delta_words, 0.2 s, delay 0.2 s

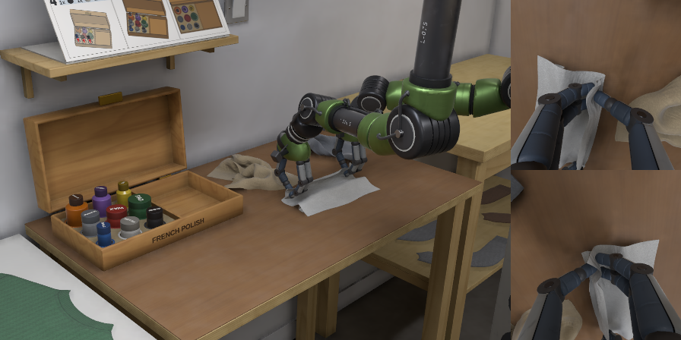R 254 679 1620, 0 100 0, 62 0 -79, 0, tips 0 -7 142, 12 8 144, -12 9 144. L 99 681 1487, 0 100 0, -74 0 67, 0, tips 0 5 141, 12 -9 144, -12 -8 144. Base. Camera 1527, 0 39 92, 100 -1 0

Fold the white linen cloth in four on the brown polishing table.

R left 4 down 6 away 5 tipaway 0t500520488i500484492m500482491 L left 4 down 4 away 3 tipaway 0t500481489i500518491m500518491 B500500500
